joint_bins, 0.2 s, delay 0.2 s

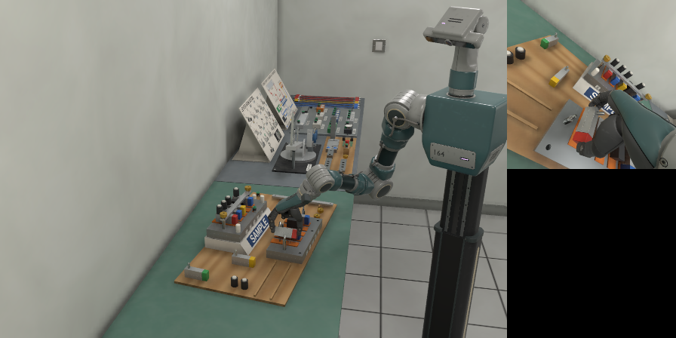R joints -18 20 20 125 -7 -94 56, 334 -413 92, -1 0 -100, 37 -93 0, 71, tips 15 5 124, 24 90 125, 7 90 125, -10 43 56, -22 42 51. Torso joints 842. Base. Camera 1581 572 959, -69 -62 -38, -67 74 -1

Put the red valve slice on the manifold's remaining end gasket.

135 132 118 122 120 116 124 149 128 128 128 128 128 128 128 128 128 128 128 128 128 128 128 128 128 128 128
